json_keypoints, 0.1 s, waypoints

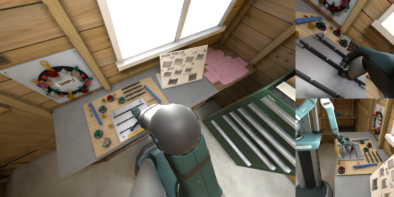R -12 482 845, -11 8 -99, 2 100 8, 15, tips 15 32 124, 24 61 125, 7 62 125. Base. Head 63 63. Camera -31 230 1585, 21 41 -89, 89 -45 0
{"arm": {"points": [0.5, 471.7, 964.0, -12.6, 464.4, 843.7, -11.9, 499.2, 846.6], "thumb": [15.1, 31.6, 124.2], "index": [23.7, 61.4, 125.3], "middle": [6.9, 61.8, 124.9]}, "base": [0.0, 0.0, 0.000], "head": [1.099, 1.098]}

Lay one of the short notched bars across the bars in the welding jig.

{"arm": {"points": [9.9, 489.3, 984.0, -3.5, 481.6, 863.6, -2.8, 517.7, 866.7], "thumb": [15.1, 30.8, 124.2], "index": [24.2, 62.0, 125.2], "middle": [6.9, 62.5, 124.9]}, "base": [-1.0, 0.0, -0.001], "head": [1.089, 1.097]}
